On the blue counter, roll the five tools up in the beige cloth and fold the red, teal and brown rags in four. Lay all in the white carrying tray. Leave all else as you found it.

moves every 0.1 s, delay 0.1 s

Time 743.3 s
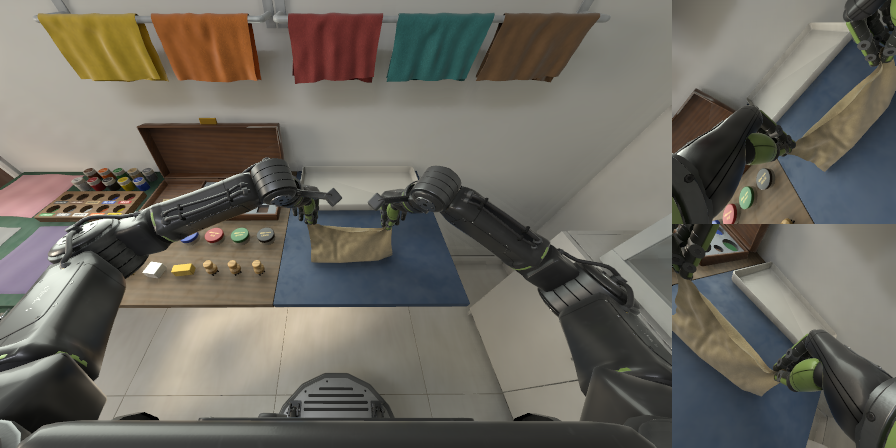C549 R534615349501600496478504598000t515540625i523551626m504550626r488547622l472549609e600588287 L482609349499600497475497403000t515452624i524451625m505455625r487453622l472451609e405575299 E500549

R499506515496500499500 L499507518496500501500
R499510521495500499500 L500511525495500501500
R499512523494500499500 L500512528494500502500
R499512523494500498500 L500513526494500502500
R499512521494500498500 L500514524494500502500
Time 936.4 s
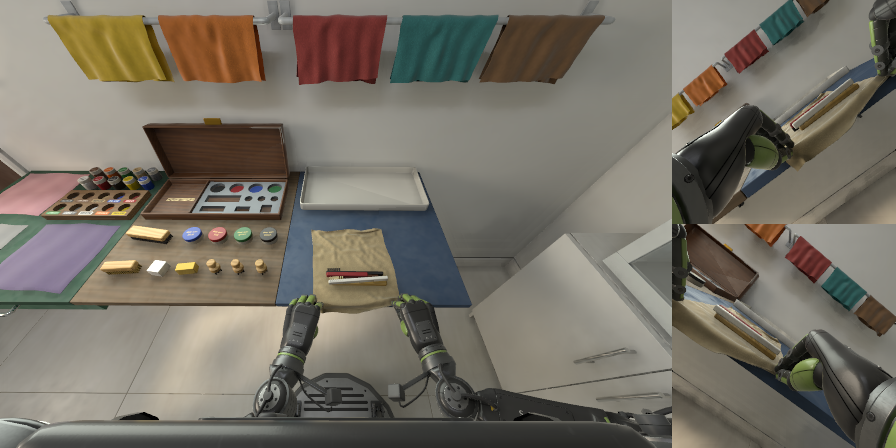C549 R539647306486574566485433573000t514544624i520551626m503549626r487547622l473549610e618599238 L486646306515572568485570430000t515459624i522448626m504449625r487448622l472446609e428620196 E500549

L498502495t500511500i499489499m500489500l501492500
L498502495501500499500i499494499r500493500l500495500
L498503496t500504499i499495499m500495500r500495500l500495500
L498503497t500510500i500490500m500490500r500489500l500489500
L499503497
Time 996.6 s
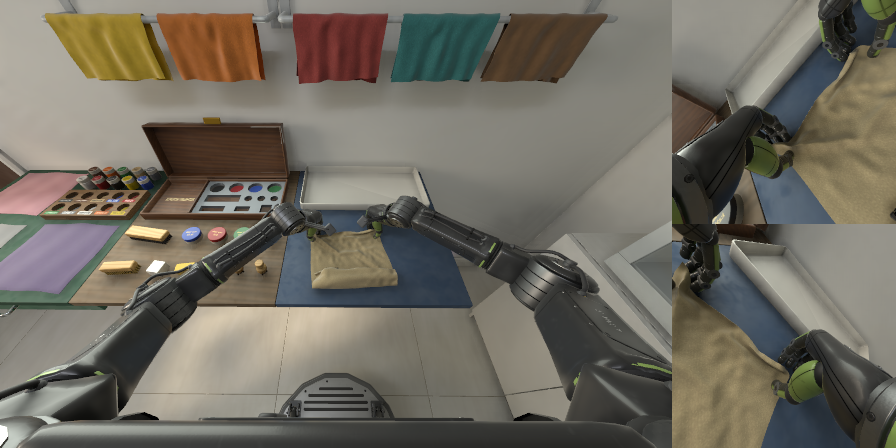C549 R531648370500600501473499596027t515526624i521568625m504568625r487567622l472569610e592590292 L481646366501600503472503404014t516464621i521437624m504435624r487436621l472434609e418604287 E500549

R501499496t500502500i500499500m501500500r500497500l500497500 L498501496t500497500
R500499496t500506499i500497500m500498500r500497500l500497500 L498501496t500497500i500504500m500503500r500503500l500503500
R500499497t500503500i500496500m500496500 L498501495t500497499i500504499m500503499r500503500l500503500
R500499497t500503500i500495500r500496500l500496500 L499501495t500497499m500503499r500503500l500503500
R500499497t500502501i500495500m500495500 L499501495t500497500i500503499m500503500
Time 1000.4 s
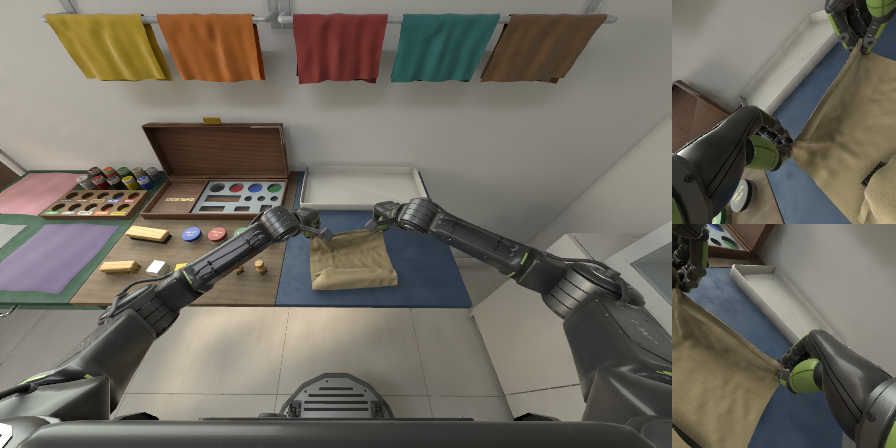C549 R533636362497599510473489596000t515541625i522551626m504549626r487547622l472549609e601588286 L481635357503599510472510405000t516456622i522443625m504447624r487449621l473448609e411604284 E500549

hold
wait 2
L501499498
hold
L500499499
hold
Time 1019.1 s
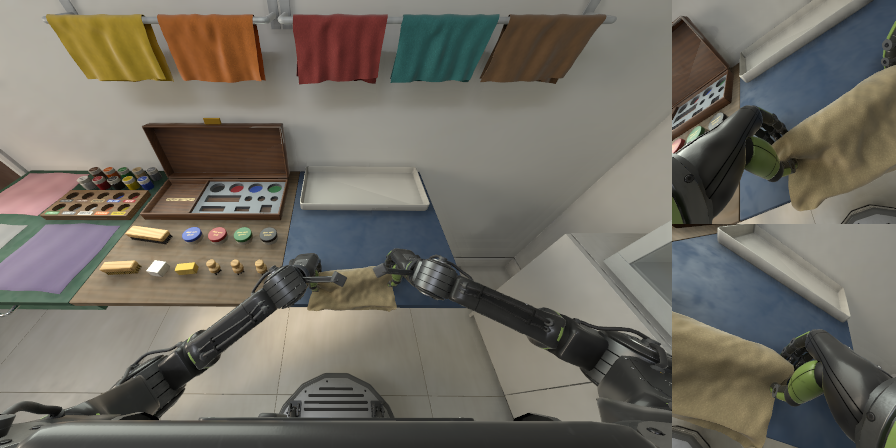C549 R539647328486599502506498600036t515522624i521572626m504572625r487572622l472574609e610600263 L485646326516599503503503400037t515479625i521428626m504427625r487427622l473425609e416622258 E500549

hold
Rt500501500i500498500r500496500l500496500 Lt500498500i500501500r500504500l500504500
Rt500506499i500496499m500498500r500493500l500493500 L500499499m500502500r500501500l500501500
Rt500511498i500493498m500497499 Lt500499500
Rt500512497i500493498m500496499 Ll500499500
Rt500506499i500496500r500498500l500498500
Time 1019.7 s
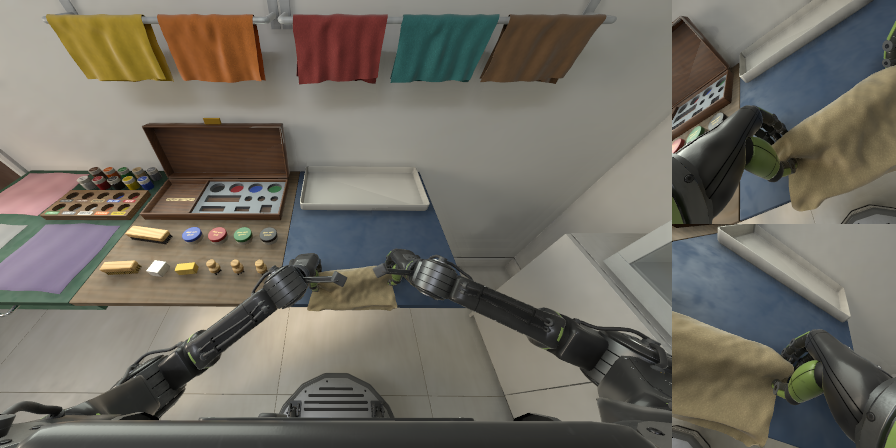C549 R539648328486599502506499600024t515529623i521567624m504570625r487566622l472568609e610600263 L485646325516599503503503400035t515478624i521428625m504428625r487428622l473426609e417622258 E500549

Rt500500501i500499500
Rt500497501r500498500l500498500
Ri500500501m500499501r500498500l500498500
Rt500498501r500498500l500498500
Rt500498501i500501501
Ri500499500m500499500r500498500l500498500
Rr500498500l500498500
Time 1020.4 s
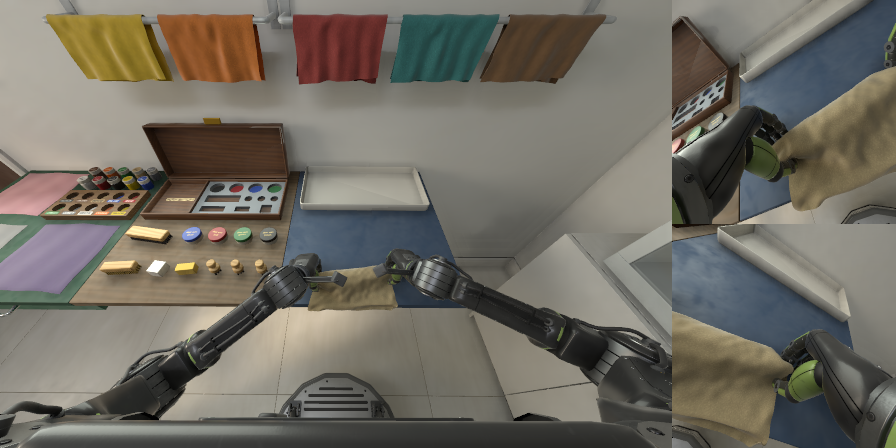C549 R539648328486599502506498600022t515529624i521565625m504567625r487562622l472563609e610600263 L485646326516599503503503400035t515478624i521428625m504429625r487428622l473426609e417622258 E500549

Rm500499500r500498500
Rr500499500 Lt500496500i500502500m500501500r500506499l500506500
R499499498t500499500i500502500m500501500r500504500l500504500 Lt501490498i500505499m500503499
Rt500497500i500504500m500502500r500508500l500507500 Lt501484496i500508498m500504499r500505500l500505500
Rt500497500i500504500r500508500l501508500 Lt501489497m500504499r500503500l500503500
Rm500502500 Lt500497500i500503500m500502500r500503500l500503500
Rm500502501 Lt499504502i500500501
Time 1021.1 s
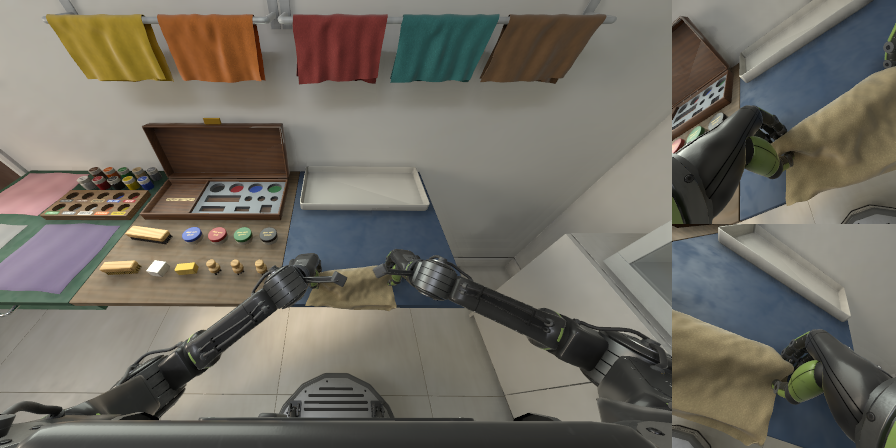C549 R538648328486599502506499600026t515526624i521568625m504568625r487567622l472569609e610600263 L485646325516599503503503400015t516464621i521436624m504433624r487434622l473432609e417622258 E500549

Rt500504500i500498500m500500501r500494500l500494500 Lt500501501i500501500m500501500r500502500l500502500
Rt501509498i500495499m500498500 Lt500501500i500501500m500502500r500502500l500503500
Rt501514496i500493498m500497499 Lt500501500r500503500
Ri500494499m500497499 Lt500503501i500499501
Rt501509498i499495499m500497499r500499500l500499500 Lt500498500i500501500m500501500
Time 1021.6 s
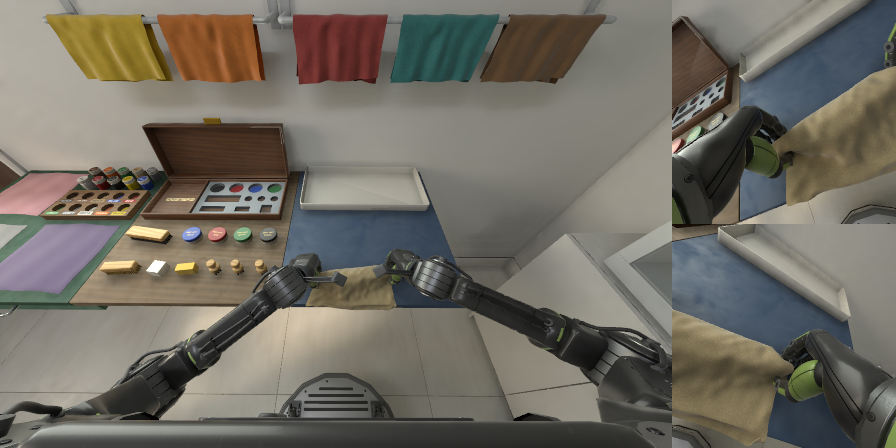C549 R538648328486599502506499600017t516534623i521564624m504566625r487563622l473565609e610600263 L485646325516599503503503400016t516467623i521437624m504435624r487438621l473437609e417622258 E500549

Rt500501500i500499500m500499500 L500499499t500494499i500504499m500502500l500501500
Rt500497502i500501500r500498500l500498500 Lt501489497i500506498m500503499r500501500
Lt501490497i500506498m500503499l500501500
Lm500503500r500502500l500502500
Ri500499500m500499500r500499500l500499500 Li500504500
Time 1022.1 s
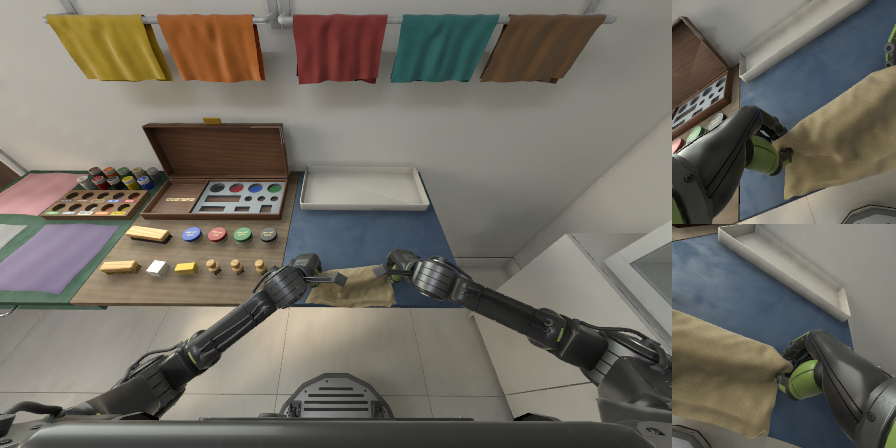C549 R538648328486599502506499600012t516537622i521563624m504564624r487561622l473563609e610600263 L485646325516599503503503400005t516459621i521440624m504438624r487440621l473438609e417622258 E500549

R499499499t500501500 L500499500t500496499m500502500
Li499505499r500501500l500501500
Ri500498500r500499500l500499500 Lt500495499m500502500r500502500l500502500
Rt500501500 Li499505499m500502500
Rm500499500 Lt501494498i500506498r500502500l500502500
Rr500499500l500499500 Lm500502499
Rt500501500 Lt501493498i500507498m500502499r500502500l500502500
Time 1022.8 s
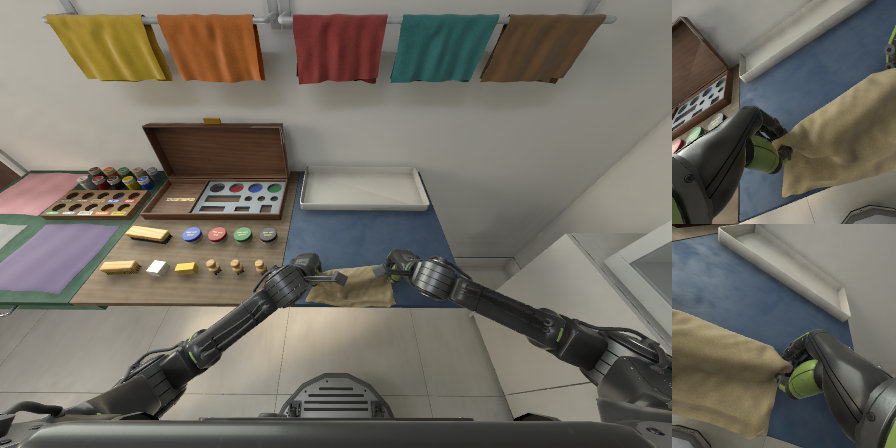C549 R538648328486599502506499600010t516537623i521561625m504563624r487559622l472561609e610600263 L486646326516599504503503400001t516458622i521442624m504442624r487444621l473442609e417622258 E500549

Rt500502500i500498500 Lr500501500
Rr500499500
Rm500499500l500499500 Lm500502500r500501500
Rt500502499i500498499m500498500r500499500 Lt501492497
Rr500499500l500499500 Li500508498m500502500
Rl500499500 Lr500501500l500501500
Lm500502499
Lt501491497i499508497r500501500
Ll499501500
Lm500502500
Ll500501500
hold
Lr500501500
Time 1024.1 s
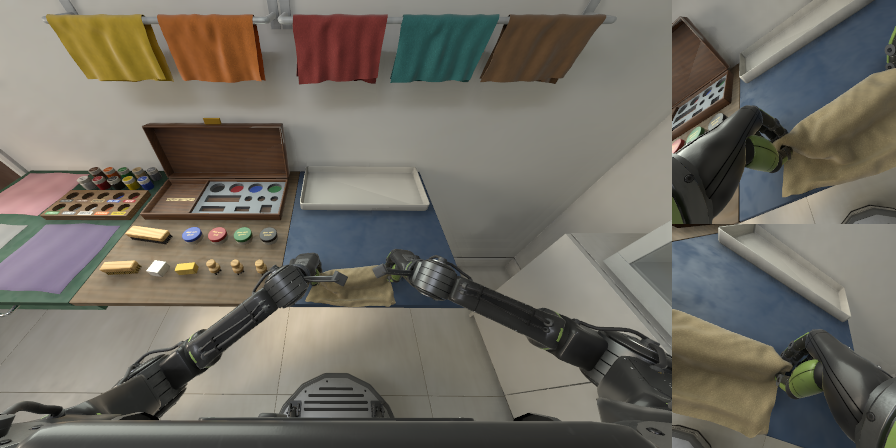C549 R538648328486599502506499600006t515539622i521560624m504561624r488557622l472559609e610600263 L485646326516599503503503400000t516458622i521442625m504445624r487447621l473445609e417622258 E500549

R499498499t500501500 L500499500
R499497500 L500497501e498498504
R499495501 L500496501
R500495501 L499496502t501492497
R500495501 L499495502
R500495502i500499500 L500494502
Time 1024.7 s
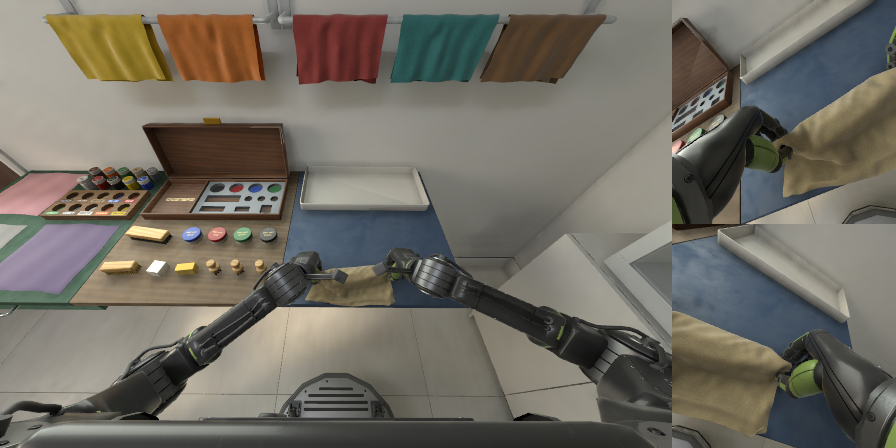C549 R538646328486599502506499600006t515539623i521559624m504561624r488557622l472559609e610599264 L485645327515599503503503400000t516458622i521442625m504445624r487448621l473446609e417622260 E500549

R499494503 L500494503
R499494504 L500495505
R499494505 L499494506
R500494505 L499493506
R500493505 L500493506
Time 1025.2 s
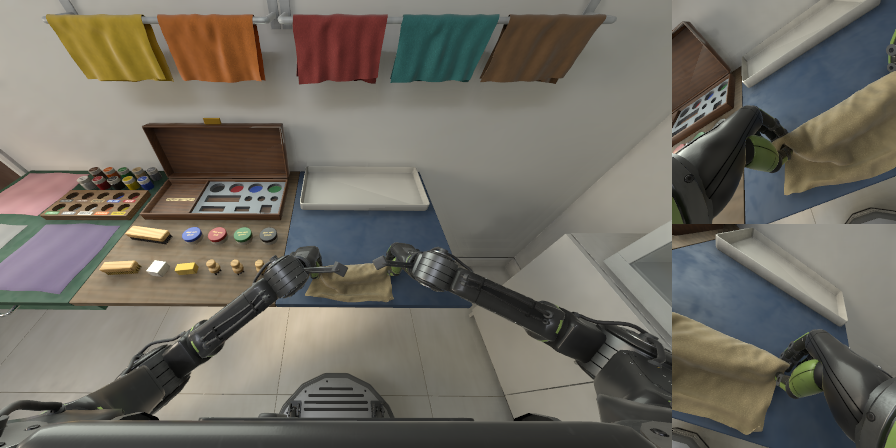C549 R538644331486599502505499600005t515539623i521559624m504561624r488557622l472559609e610599265 L486642329516599503503503400000t516458622i521442625m504445624r487448621l473446609e417621262 E500549

R500494505 L500494505
R499495504 L499495504
R499496502e500497505 L499496503
Rr500499500
hold
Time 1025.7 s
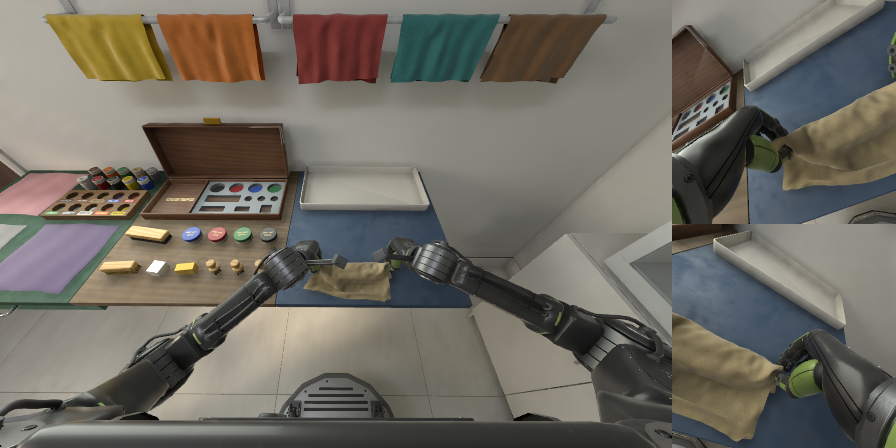C549 R538641333486599502506499600005t515540623i521559624m504561624r488557622l472559609e609598268 L486640332516599503503503400000t516458622i521442625m504445624r487448621l473446609e418620265 E500549

R500499499
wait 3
L500500499
R500500498 L500502499
L501503499
R499500498 L501503498
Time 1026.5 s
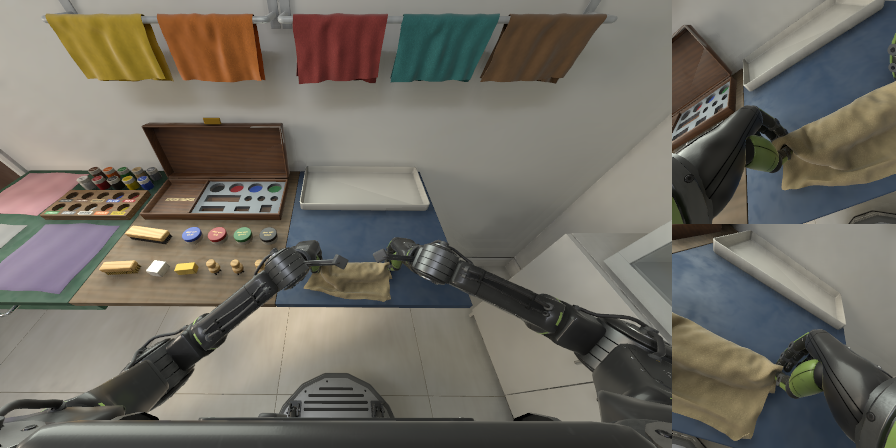C549 R538642333486599502506499600005t515540623i521559624m504561624r488556622l472559609e610597268 L486641332516599503503503400000t516458622i521442625m504445624r487448621l473446609e419620265 E500549

R499500498 L501503498
L500503498
Rt500498501m500500501r500502500l500501500 L500502499
R499500499t500491502i500505501m500504501r500508500l500507500 L500501499
Rt500488502i500508501m500506501r500509500l500510500 L500500499
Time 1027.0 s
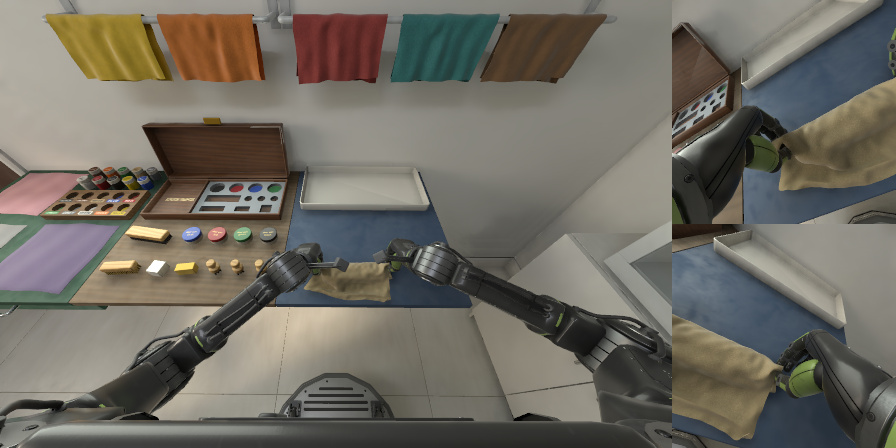C549 R538642333486599502506499600006t515538623i521559624m504561625r488557622l472560609e610598267 L486643332516599503503503400000t516458622i521442625m504445624r487448621l473446609e419621264 E500549

Rt500490501r500509500
R500499499m500503500r500505500
hold
hold
Rt500497500i500503500m500503500r500502500l500503500
R499499498
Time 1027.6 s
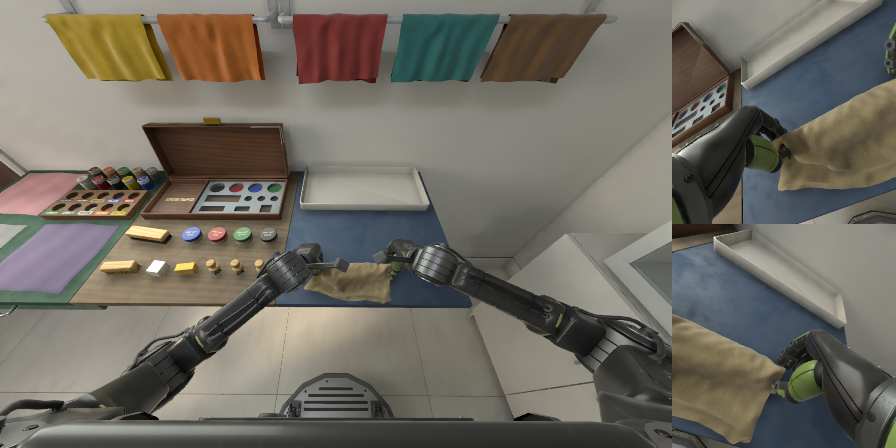C549 R538642333486599502506499600025t515527624i521567625m504567625r487568622l472569609e610598267 L486643332516599503503503400000t516458622i521442625m504445624r487448621l473446609e419621264 E500549

Rm500502500
hold
R500500499
R499501499
R499502498500499500500
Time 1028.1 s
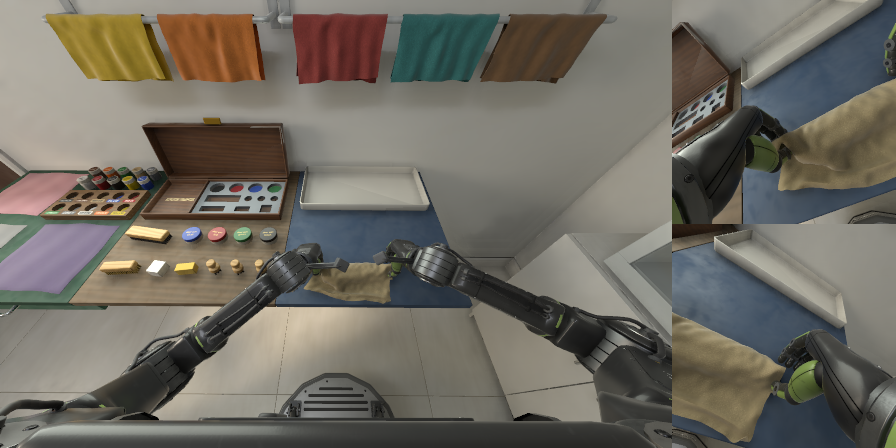C549 R538643332486599502506499600030t515525624i521569625m504570625r487570622l472572609e610598267 L486643332516599503503503400000t516458622i521442625m504445624r487448621l473446609e419621264 E500549

R498503497500498500500
R498503497500497500500
R497503498500497499500
R498503498500498499500
R498501498501499500500
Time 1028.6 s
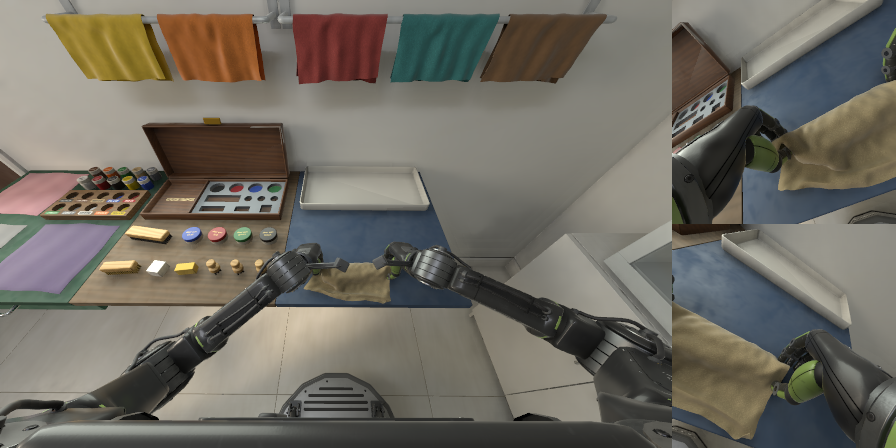C549 R537645332487599501501499600030t515525624i521569625m504570625r487570622l472572609e610598267 L486643332516599503503503400000t516458622i521442625m504445624r487448621l473446609e419621264 E500549

hold
hold
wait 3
R499498500
hold
hold
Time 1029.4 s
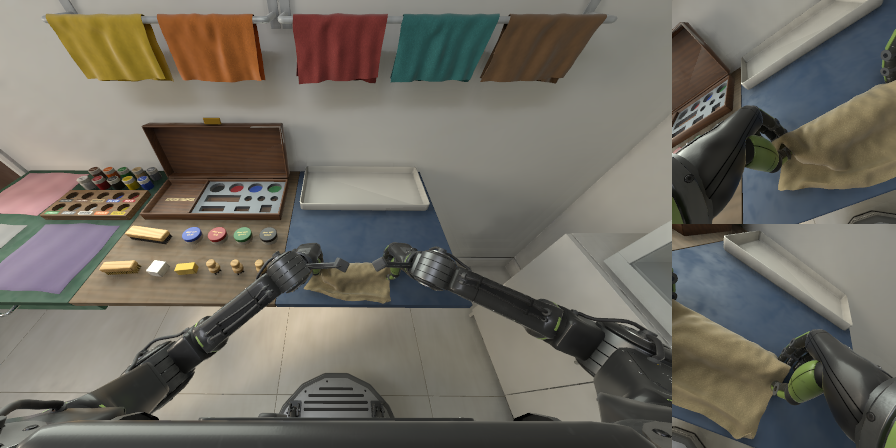C549 R537645332486599502501498600030t515525624i521569625m504570625r487570622l472572609e610598266 L486643332516599503503503400000t516458622i521442625m504445624r487448621l473446609e419621264 E500549

hold
Rt500504500i500499500m500499500r500495500l500495500
Rt501511498i500496499m500497499
Rt501517496i499492499m500495499
Ri499493499r500497500l501497500
Rt501510497i500494499m500496499l501497500
R499498499t500506498i500495499m500496499r500497500l500497500
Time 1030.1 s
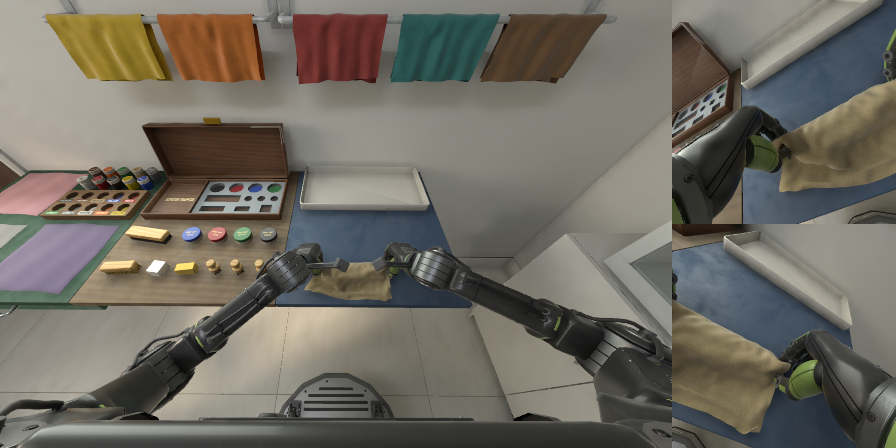C549 R537645332486599502501498600010t516539621i520563624m504565624r487564622l472566609e610598266 L486643332516599503503503400000t516458622i521442625m504445624r487448621l473446609e419621264 E500549

R499498500r500497500l500497500
Rt500504499i500496499m500497500r500497500
Rl500498500
Rt501504499i500496499m500498500r500498500l500498500
Rm500498500r500498500l500498500
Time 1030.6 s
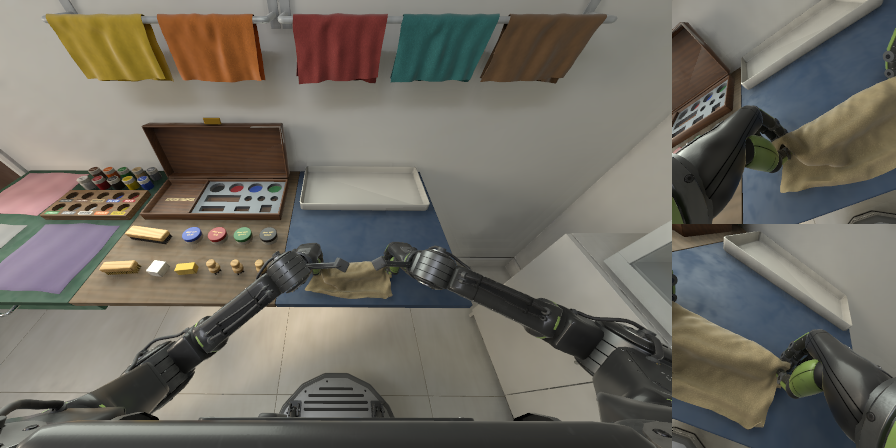C549 R537645332486599502501498600001t516544620i521559624m504561624r487560622l472562609e609598266 L486643332516599503503503400000t516458622i521442625m504445624r487448621l473446609e419621264 E500549

Rt500505499l500498500
R499498500i500495499m500498500r500498500
Rm500498499l500499500
Rt500506498i500494498m500497499r500498500l500498500
Ri500494498
hold
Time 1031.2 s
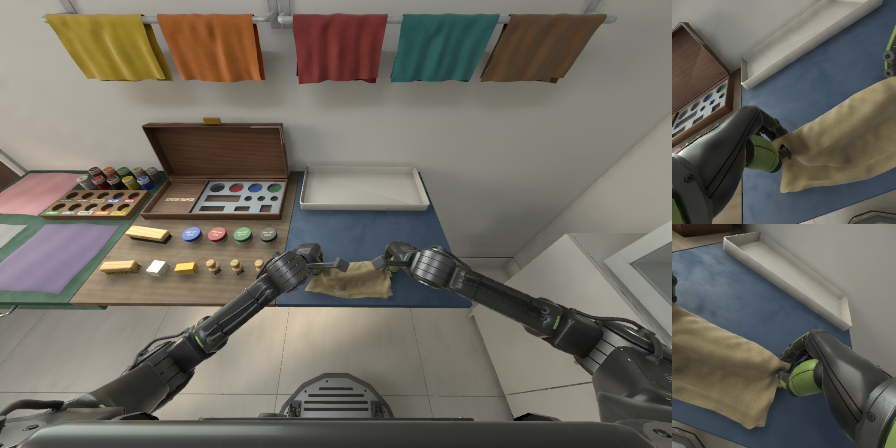C549 R537644332486599502501498600000t516544621i521559624m504559624r487556622l472558609e609598267 L486643332516599503503503400000t516458622i521442625m504445624r487448621l473446609e419621264 E500549

Ri499493498m500497499
Rt500507497
Rr500499500
Rl500499500
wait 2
R500498500 L500498500500501500500
R499496500m501497499 L500497500
R499494500 L500496501501502500500
R499494501 L500495501501503500500
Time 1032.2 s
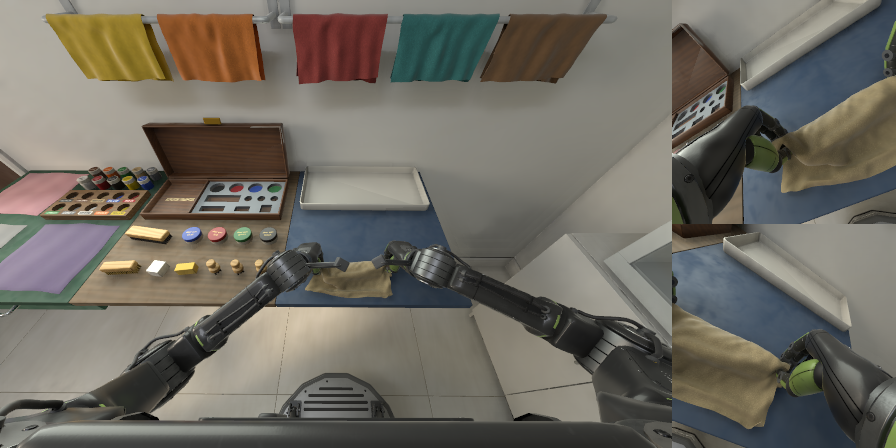C549 R537644332486599502501498600000t516544621i520559625m504558624r488555622l472557609e609598267 L487642332516599503502503400000t516458622i521442625m504445624r487448621l473446609e419621264 E500549

R499494501m500497499 L500494501501503500500
R499494501 L500494501501502500500
R499493501 L501494501500502500500
R499493502t501508497 L501494501500503500500
R499493502 L500494502501503500500
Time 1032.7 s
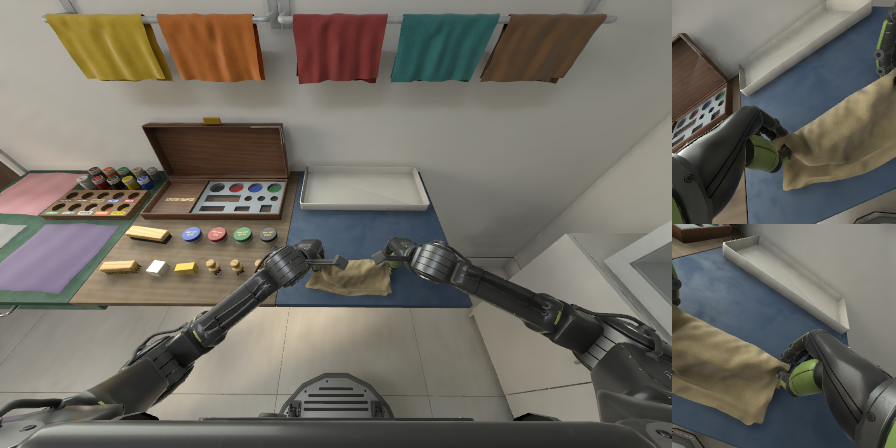C549 R537641333486599502501498600000t516544621i520559625m504558624r488555622l472557609e609597268 L487640333515599504497504400000t516458622i521442625m504445624r487448621l473446609e418620266 E500549

R499493502 L500494502501503500500
R499492502 L500494501
R499493502 L500494501500502500500
R499494501 L500495501500502500500
R500496500 L500496501500502500500
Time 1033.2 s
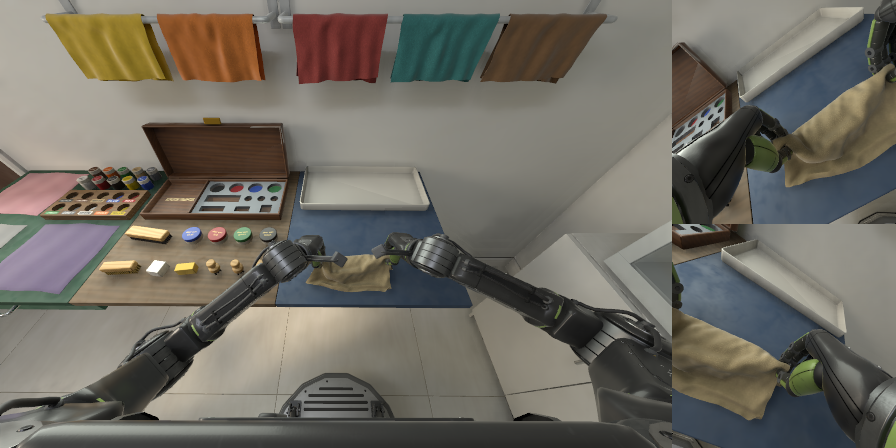C549 R536638335486599502501498600000t516544621i520559625m504558624r488555622l472557609e609597270 L488637334515599504492505400000t516458622i521442625m504445624r487448621l473446609e418619267 E500549

R499497500
R499498499
L499499499
hold
R500499499
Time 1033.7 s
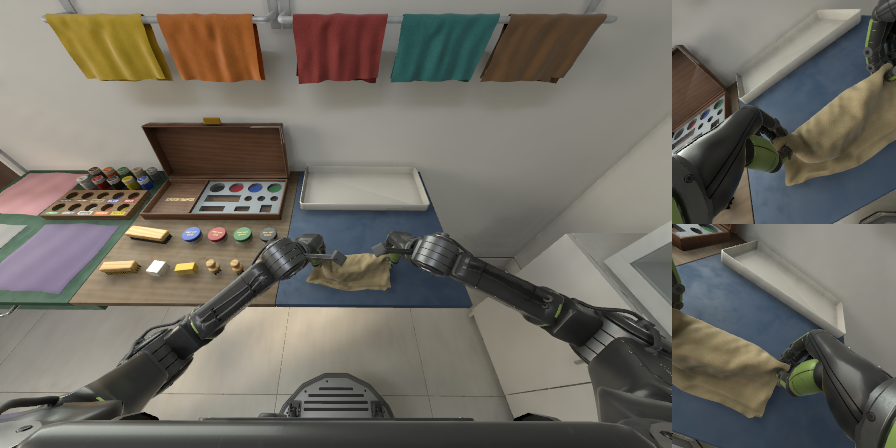C549 R536637335486599502501498600000t516544621i520559625m504558624r488555622l472557609e609596270 L488637334515599503491505401000t516458622i521442625m504445624r487448621l473446609e417618268 E500549

hold
hold
hold
hold
hold
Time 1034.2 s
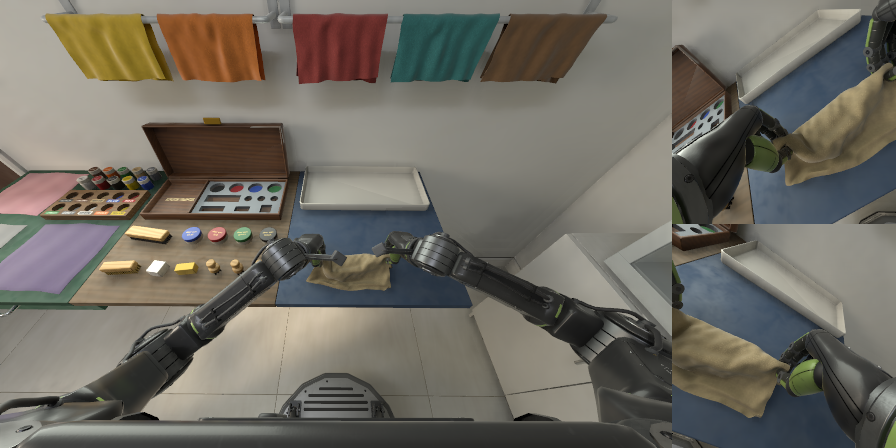C549 R537637335486599502501498600000t516544621i520559625m504558624r488555622l472557609e609596270 L488637334515599503491505401000t516458622i521442625m504445624r487448621l473446609e417618268 E500549

hold
hold
hold
hold
hold
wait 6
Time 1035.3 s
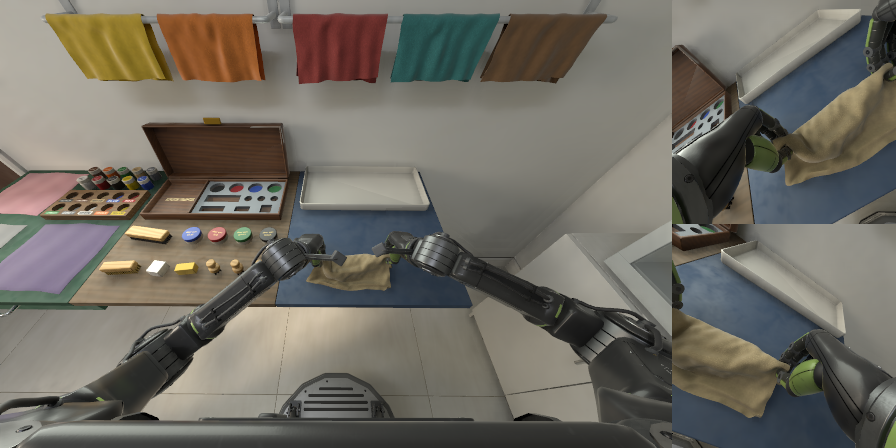C549 R537637335486599502501498600000t516544621i520559625m504558624r488555622l472557609e609596270 L488637334515599503491505401000t516458622i521442625m504445624r487448621l473446609e417618268 E500549

hold
hold
hold
hold
hold
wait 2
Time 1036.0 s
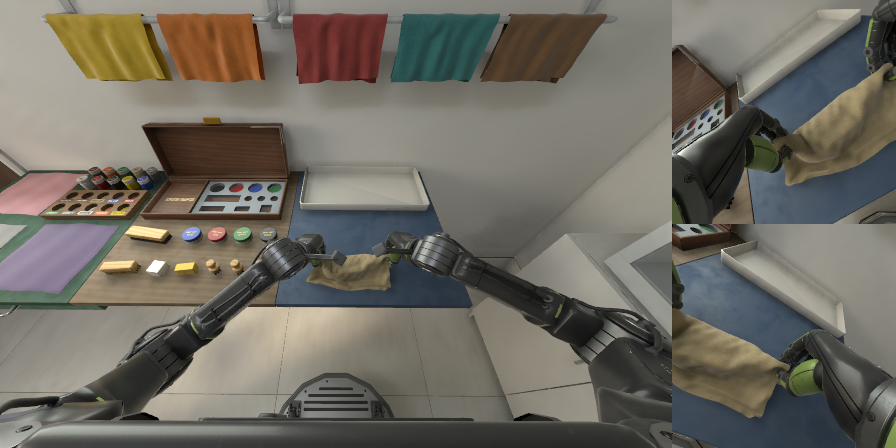C549 R537637335486599502501498600000t516544621i520559625m504558624r488555622l472557609e609596270 L488637334515599503491505401000t516458622i521442625m504445624r487448621l473446609e417618268 E500549

hold
hold
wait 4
R499498500 L499497500
R499498501 L499495501
R500497502 L500493502
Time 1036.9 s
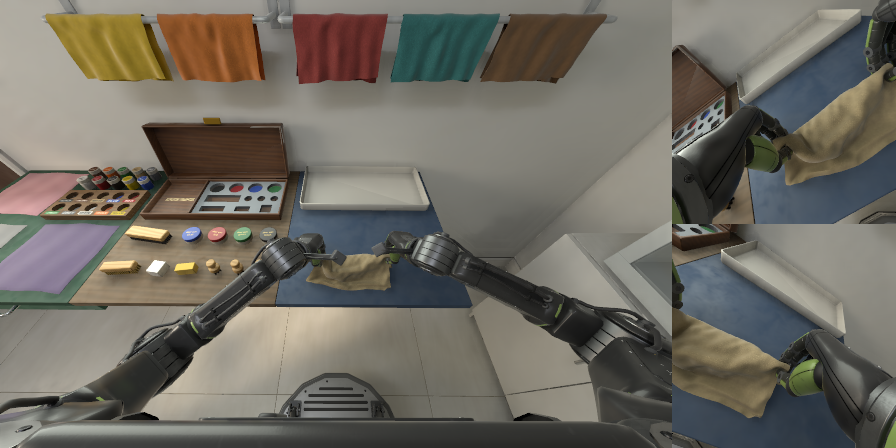C549 R536637335486599502501498600000t516544621i520559625m504558624r488555622l472557609e609596270 L487636335515599503491505401000t516458622i521442625m504445624r487448621l473446609e417618268 E500549

R500497503 L500492503
R500497503 L500491503
R499496503 L500491503
R499496504 L499491504
R499496504 L499492504
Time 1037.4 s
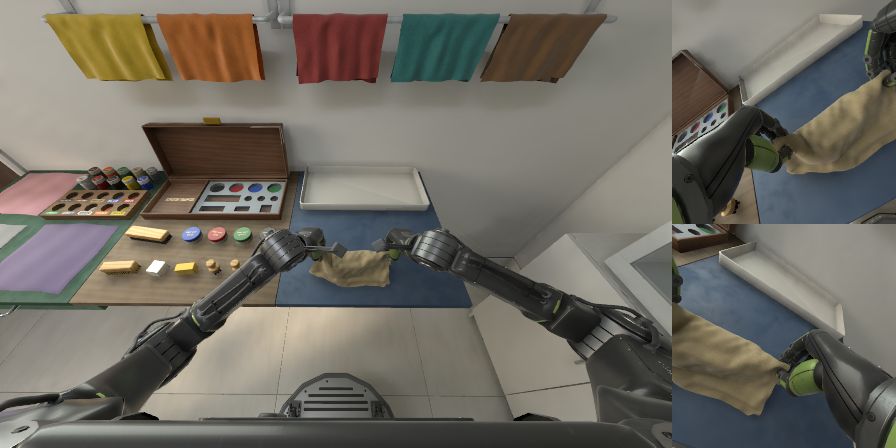C549 R537636337486599502501498600000t516544621i520559625m504558624r488555622l472557609e608596271 L488632337515599503491505401000t516458622i521442625m504445624r487448621l473446609e418617271 E500549

R499496505 L499493505
R500495505 L500493505
R500495506 L500493506
R500494507 L499493507
R499493507 L499493507e499495507
